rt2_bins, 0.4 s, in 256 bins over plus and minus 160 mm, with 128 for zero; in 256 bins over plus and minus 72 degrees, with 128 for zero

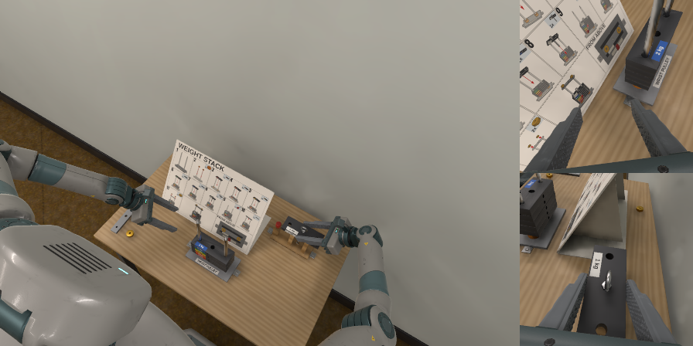R 685 -138 879, -2 75 -66, 100 2 0, 56. L 472 290 863, 35 -50 -79, -82 -58 0, 72. Base. Camera 81 -188 2047, 52 22 -83, 51 -85 9

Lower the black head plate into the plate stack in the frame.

0 90 151 187 129 128 130 165 128 128 128 128 128 128 112 128 128 128
